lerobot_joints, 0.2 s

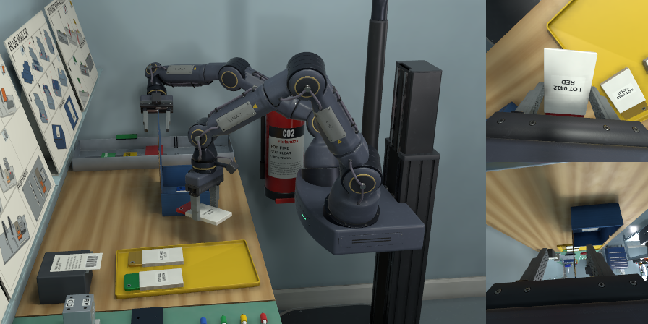R joints 16 58 -33 31 -124 -108 64, 608 -334 950, 3 77 -63, -100 3 -2, 62. L joints -10 32 -1 96 -23 58 -19, 482 173 876, 0 1 -100, 66 75 0, 71. Torso joints 437. Base. Camera 585 1734 1641, -12 -92 -37, -99 13 0
{"right_j1.pos": 16.4, "right_j2.pos": 58.2, "right_j3.pos": -32.9, "right_j4.pos": 31.1, "right_j5.pos": -124.3, "right_j6.pos": -108.3, "right_j7.pos": 63.9, "right_grip.pos": 56, "left_j1.pos": -9.7, "left_j2.pos": 31.8, "left_j3.pos": -0.9, "left_j4.pos": 96.0, "left_j5.pos": -23.4, "left_j6.pos": 57.7, "left_j7.pos": -19.1, "left_grip.pos": 65, "t1.pos": 436.7, "forward.pos": 0.0, "left.pos": 0.0, "turn_left.pos": 0.0}

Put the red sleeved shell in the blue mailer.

{"right_j1.pos": 16.4, "right_j2.pos": 58.2, "right_j3.pos": -32.9, "right_j4.pos": 31.1, "right_j5.pos": -124.3, "right_j6.pos": -108.3, "right_j7.pos": 63.9, "right_grip.pos": 56, "left_j1.pos": -12.3, "left_j2.pos": 34.4, "left_j3.pos": 2.4, "left_j4.pos": 93.1, "left_j5.pos": -23.8, "left_j6.pos": 60.0, "left_j7.pos": -23.3, "left_grip.pos": 59, "t1.pos": 436.7, "forward.pos": -0.1, "left.pos": 0.0, "turn_left.pos": 0.0}
